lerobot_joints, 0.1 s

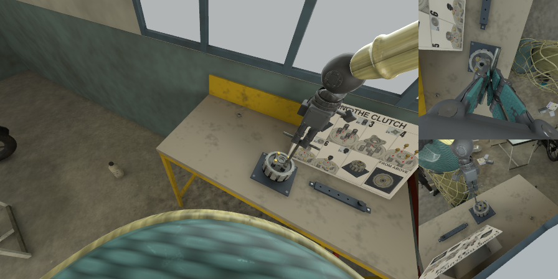R joints 159 25 13 132 -45 -40 -21, 537 -229 280, 0 1 -100, -89 46 1, 8. Torso joints 735. Base. Camera 126 11 728, 63 10 -77, 15 -99 0
{"j1.pos": 158.6, "j2.pos": 24.8, "j3.pos": 13.0, "j4.pos": 132.1, "j5.pos": -45.2, "j6.pos": -39.7, "j7.pos": -20.7, "grip.pos": 7, "t1.pos": 734.7, "forward.pos": 0.0, "left.pos": 0.0, "turn_left.pos": 0.0}

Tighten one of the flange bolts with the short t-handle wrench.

{"j1.pos": 159.8, "j2.pos": 18.4, "j3.pos": 9.4, "j4.pos": 132.0, "j5.pos": -36.3, "j6.pos": -35.8, "j7.pos": -1.7, "grip.pos": 0, "t1.pos": 734.7, "forward.pos": 0.0, "left.pos": 0.0, "turn_left.pos": 0.0}
